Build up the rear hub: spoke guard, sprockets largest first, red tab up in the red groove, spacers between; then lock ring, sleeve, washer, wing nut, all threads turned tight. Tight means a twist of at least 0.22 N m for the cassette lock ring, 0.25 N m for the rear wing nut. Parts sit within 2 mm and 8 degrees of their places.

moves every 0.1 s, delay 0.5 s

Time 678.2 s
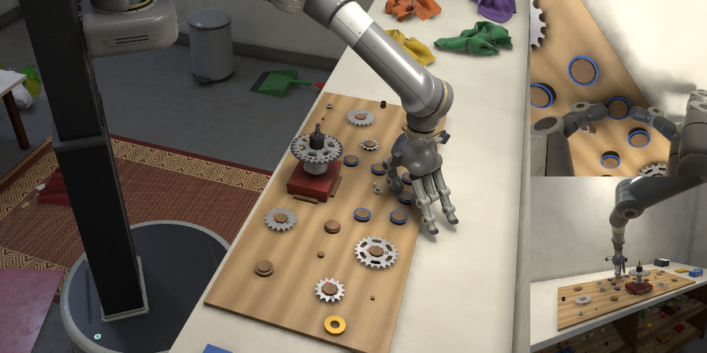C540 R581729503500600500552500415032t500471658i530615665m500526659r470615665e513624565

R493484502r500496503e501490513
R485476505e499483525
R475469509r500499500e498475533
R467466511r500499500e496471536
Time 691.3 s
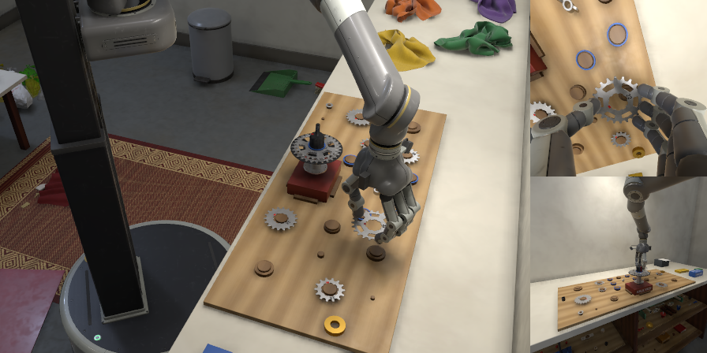C540 R551705468501600499570498429064t500458676i530539678m500545678r470536678e515601559

R480474537501503501500e485478540
R480475539501503501500e482477539
R481477541e480478537
R482481540501502502500e479481535
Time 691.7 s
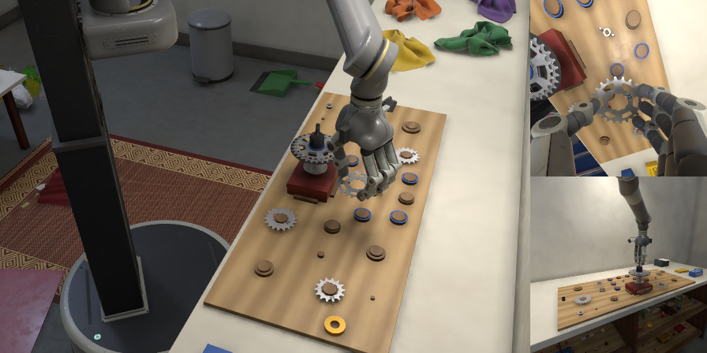C540 R543692486502600499567498426064t500458676i530539678m500545678r470536678e512588577

R484491534501503501500
R486502527500503501500
R491514519500503501500
R495524512
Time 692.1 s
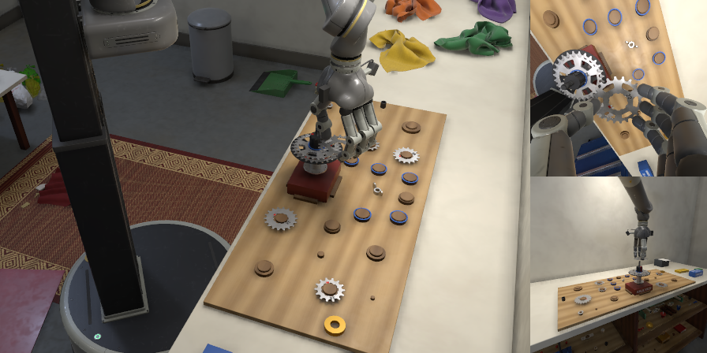C540 R534680503502600499564498423064t500458676i530539678m500545678r470536678e504578595

R497527506501501501500e504518502
R499523502
R500514500
hold
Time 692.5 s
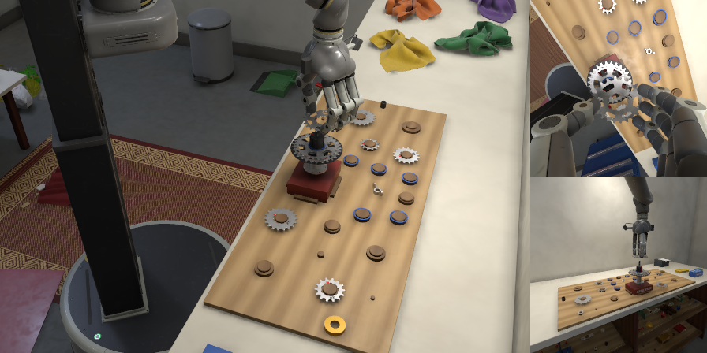C540 R528677517501600499561499421064t500458676i530539678m500545678r470536678e498577606

hold
R500500501
hold
hold
